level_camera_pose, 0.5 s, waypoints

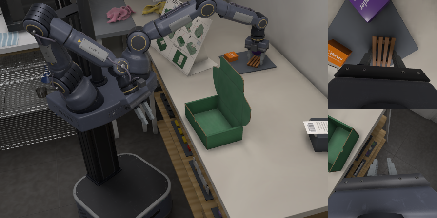R -124 943 1186, 41 85 -33, -62 0 -78, 26. L 401 1085 1803, 0 100 0, 85 0 -53, 56. Base. Camera 1109, -4 60 80, 100 7 0
R469736547541585467438500422026 L600771701500600500585500447056 B500500500

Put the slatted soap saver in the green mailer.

L600771700500600500585500447053
